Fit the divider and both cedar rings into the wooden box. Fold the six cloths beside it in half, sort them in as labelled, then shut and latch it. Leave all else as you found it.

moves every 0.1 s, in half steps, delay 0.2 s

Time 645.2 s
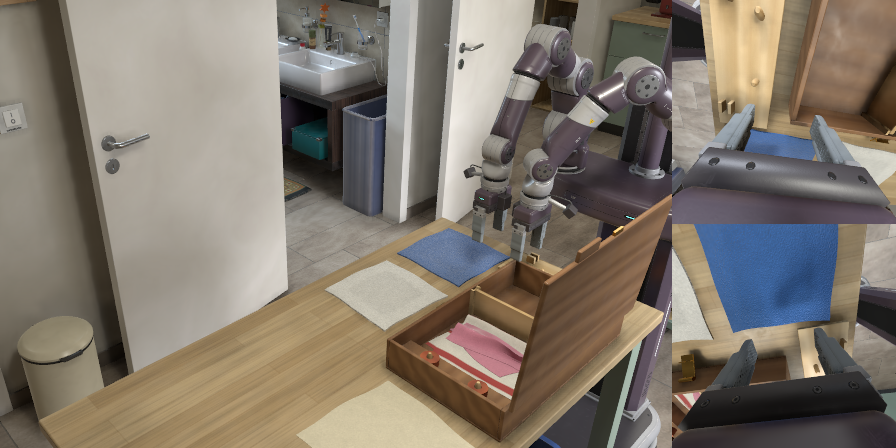C528 R599713630500600500572500569081e627596655 L619713609500600500428500431078e666605612

B500470499
L496498506499500498500 B501456498
R492502511499500498500 B501447498
L495500507 B501444498
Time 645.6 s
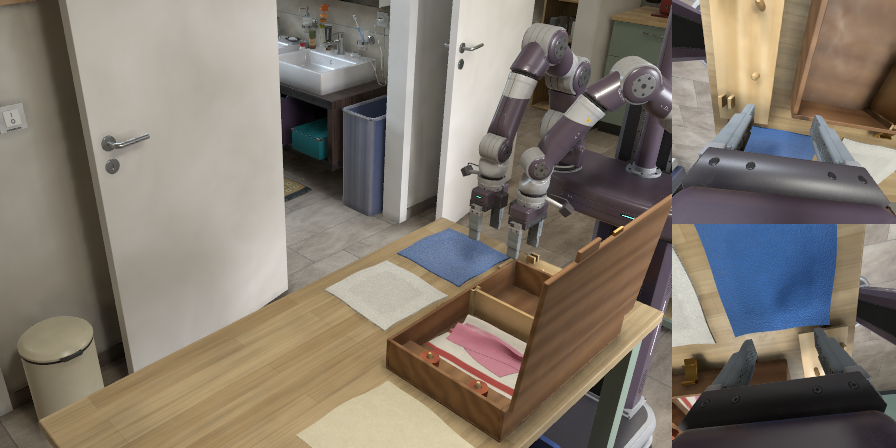C528 R594712635499600500572500569081e619596663 L614713614500600501428500431078e658605619

B500446498
B500454498
B500467498
B500482499
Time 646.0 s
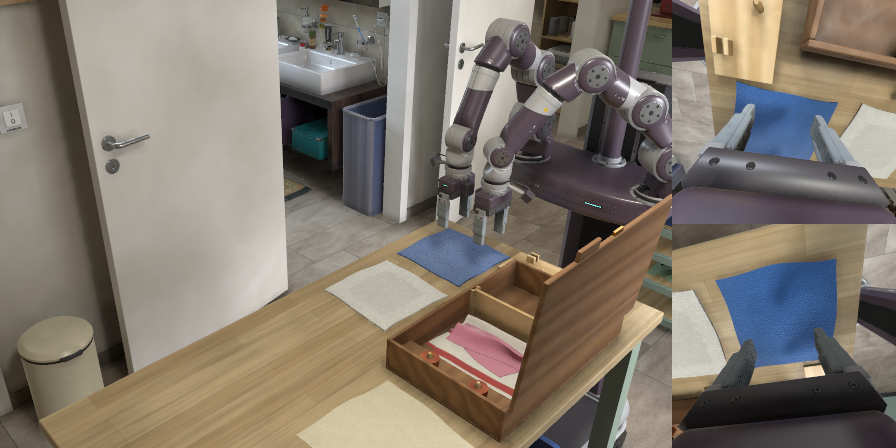C528 R576713653501600500573500569081e604596680 L596713632501600500427501431078e642605636

hold
L506498495
hold
hold
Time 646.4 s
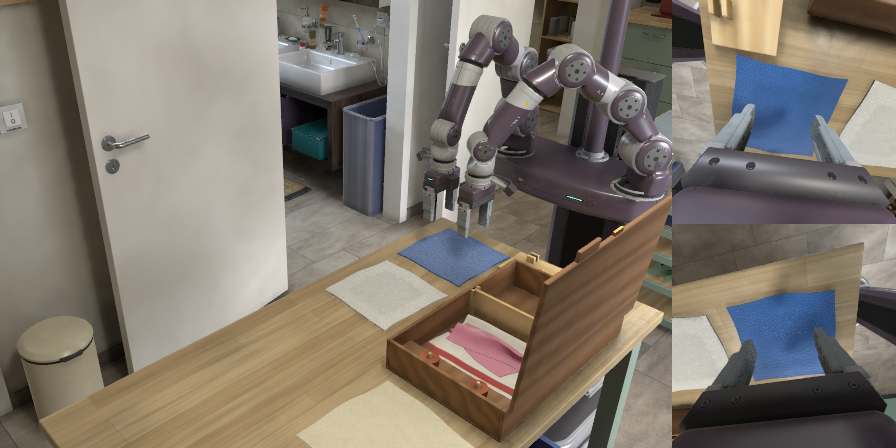C528 R572713658500600500573500569081e601596683 L592713637501600500427501432078e639605639

hold
hold
hold
hold
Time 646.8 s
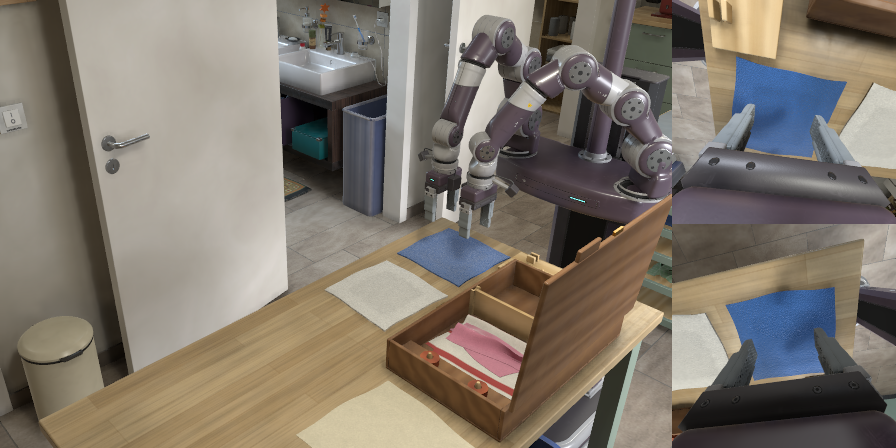C528 R572713658500600500573500569081e600596683 L592713637501600500427501432078e639605639

hold
hold
R501526502500502500500 L500524500500502500503
R501552502500506500500 L496552497500506500500
